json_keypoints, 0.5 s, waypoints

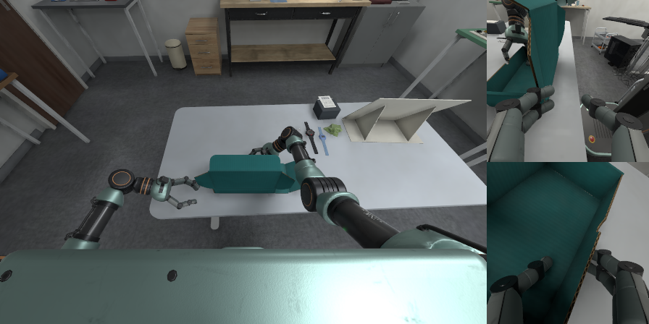R 571 -60 29, -8 63 -77, 83 48 30, 45, tips 0 -31 145, 12 31 147, -12 31 147. L 355 193 143, 1 -88 -47, -100 -1 0, 39, tips 0 29 146, 12 -27 147, -12 -28 146. Base. Head 0 57. Camera 119 2 741, 54 0 -84, 0 -100 0
{"right": {"points": [580.9, -135.7, 121.3, 544.4, -75.6, 18.8, 597.8, -44.8, 38.2], "thumb": [0.0, -31.0, 145.1], "index": [11.5, 30.8, 146.6], "middle": [-11.5, 30.5, 146.7]}, "left": {"points": [353.8, 298.5, 199.9, 325.0, 192.5, 143.3, 384.1, 193.0, 143.2], "thumb": [0.0, 28.7, 145.6], "index": [11.5, -27.5, 146.6], "middle": [-11.5, -27.6, 146.5]}, "base": [0.0, 0.0, 0.000], "head": [-0.001, 1.001]}

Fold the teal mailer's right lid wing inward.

{"right": {"points": [577.9, -136.6, 110.9, 540.3, -77.3, 7.8, 596.6, -44.6, 28.8], "thumb": [0.0, -38.0, 147.6], "index": [11.5, 24.1, 145.7], "middle": [-11.5, 32.2, 146.8]}, "left": {"points": [386.7, 281.7, 201.8, 356.7, 177.1, 143.1, 416.3, 177.3, 142.6], "thumb": [0.0, 28.9, 145.7], "index": [11.5, -29.0, 147.0], "middle": [-11.5, -27.9, 147.1]}, "base": [-0.3, 0.0, 0.000]}
